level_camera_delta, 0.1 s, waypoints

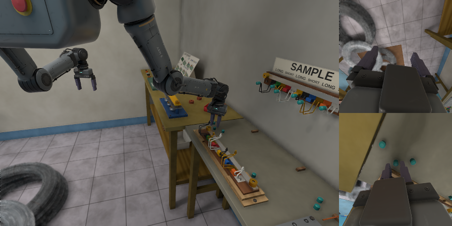R 264 528 885, 0 100 0, 86 0 -51, 26. L -525 385 1087, 0 100 0, 99 0 -15, 94. Base. Camera 1387, 0 46 89, 100 0 0

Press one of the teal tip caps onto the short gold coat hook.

R499503500 L500500500 B500500500
